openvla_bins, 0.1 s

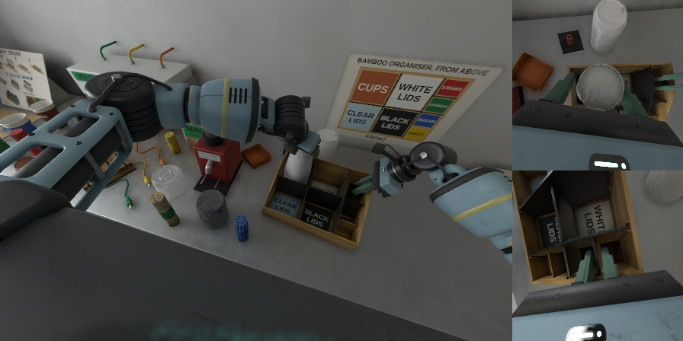R 329 58 617, -45 43 79, 41 -68 60, 16. L 148 -70 601, 37 22 90, 77 48 -43, 81. Base. Head 17 49. Camera 593, 0 -66 -75

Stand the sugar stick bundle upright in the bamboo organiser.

127 123 121 128 129 129 130 128 122 121 128 128 128 188 128 128 128 128 128
